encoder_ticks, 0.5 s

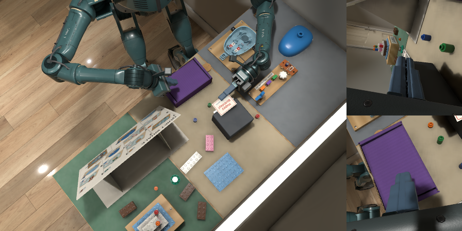R joints 88 45 -79 103 -69 66 -34, 457 -62 139, 1 63 -78, 100 -1 0, 0. L joints 52 43 -55 85 -50 43 -160, 571 93 92, 30 -93 -21, -7 20 -98, 0. Torso joints 261. Base. Camera 878 -175 1190, -27 6 -96, 38 92 -5
3048,2558,1149,3224,1266,2804,1663,0,2645,2542,1425,3013,1482,2537,231,0,261,0,0,2048

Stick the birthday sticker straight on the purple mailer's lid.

3048,2558,1149,3224,1266,2804,1663,0,2645,2540,1425,3012,1481,2536,231,0,261,0,0,2048
